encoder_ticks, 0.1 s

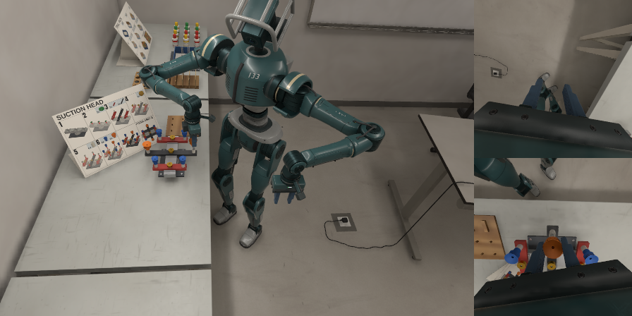R joints 69 35 -84 127 -108 95 119, 317 -90 998, 1 0 -100, 48 88 0, 32. L joints 97 94 -103 123 -94 85 -104, 322 413 1042, 1 0 -100, 73 -68 1, 40. Torso joints 505. Base. Camera 990 694 1970, -55 -43 -72, -67 74 7
2831,2441,1088,3491,815,3133,3406,32,3151,3119,881,3445,981,3014,861,40,505,0,0,2048

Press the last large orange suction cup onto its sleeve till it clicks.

2828,2443,1086,3490,811,3130,3404,22,3151,3119,880,3445,981,3014,861,40,505,0,0,2048
